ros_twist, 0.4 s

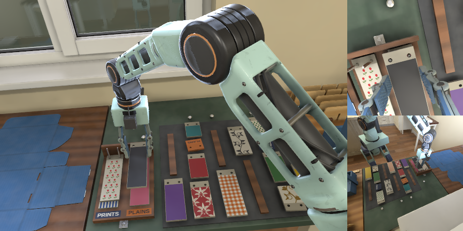R 602 185 91, 0 1 -100, -34 -94 -1, 55. Camera -15 298 703, 73 -28 -62, -40 -91 -5

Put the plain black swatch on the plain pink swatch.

twist: {linear: {x: -0.002, y: 0.000, z: -0.005}, angular: {x: 0.00, y: 0.00, z: 0.00}}
gripper: {position: 0.046}
